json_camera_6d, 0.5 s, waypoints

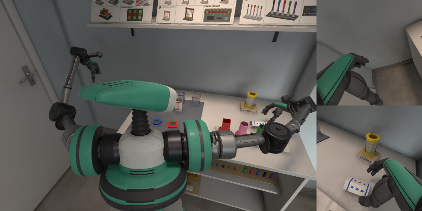R 641 66 1038, -39 70 59, 15 -59 80, 66, tips 15 6 124, 24 87 126, 6 87 125, -10 40 66, -22 39 59. L -397 -186 1130, 5 81 59, 1 59 -81, 96, tips 15 12 123, 21 -106 124, 4 -106 125, -13 -107 122, -28 -104 102. Base. Camera 784, -5 -81 -59
{"right": {"position": [0.641, 0.066, 1.038], "rotation": [-0.908, -0.399, -0.127, 0.147, -0.588, 0.796], "gripper": 0.066, "thumb": [0.015, 0.006, 0.124], "index": [0.024, 0.087, 0.126], "middle": [0.006, 0.087, 0.125], "ring": [-0.010, 0.040, 0.066], "little": [-0.022, 0.039, 0.059]}, "left": {"position": [-0.397, -0.186, 1.130], "rotation": [0.999, -0.048, -0.019, 0.013, 0.588, -0.809], "gripper": 0.096, "thumb": [0.015, 0.012, 0.123], "index": [0.021, -0.106, 0.124], "middle": [0.004, -0.106, 0.125], "ring": [-0.013, -0.107, 0.122], "little": [-0.028, -0.104, 0.102]}, "base": [0.000, 0.000, 0.000]}

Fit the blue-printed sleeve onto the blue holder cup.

{"right": {"position": [0.633, 0.113, 1.074], "rotation": [-0.909, -0.397, -0.125, 0.148, -0.589, 0.794], "gripper": 0.066, "thumb": [0.015, 0.006, 0.124], "index": [0.024, 0.087, 0.125], "middle": [0.006, 0.087, 0.125], "ring": [-0.010, 0.040, 0.066], "little": [-0.021, 0.039, 0.059]}, "left": {"position": [-0.398, -0.186, 1.130], "rotation": [0.999, -0.048, -0.019, 0.013, 0.588, -0.809], "gripper": 0.096, "thumb": [0.015, 0.012, 0.123], "index": [0.021, -0.106, 0.124], "middle": [0.004, -0.106, 0.125], "ring": [-0.013, -0.107, 0.122], "little": [-0.028, -0.104, 0.102]}, "base": [0.000, 0.000, 0.000]}
